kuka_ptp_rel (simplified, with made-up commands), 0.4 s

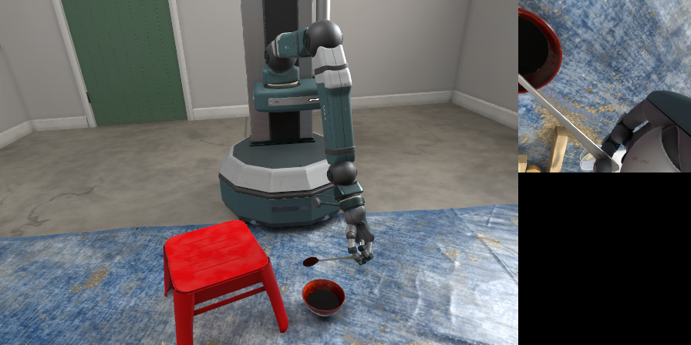R joints -15 73 92 -28 -125, 675 129 196, 90 -27 -35, -10 65 -75, 0, tips 18 39 106, 20 49 107, 6 44 64. Torso joints 148. Camera 1315 -91 761, -90 -1 -43, 2 100 -7

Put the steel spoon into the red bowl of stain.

PTP_REL {A1 -2.44, A2 5.99, A3 -5.80, A4 -2.91, A5 -6.23}
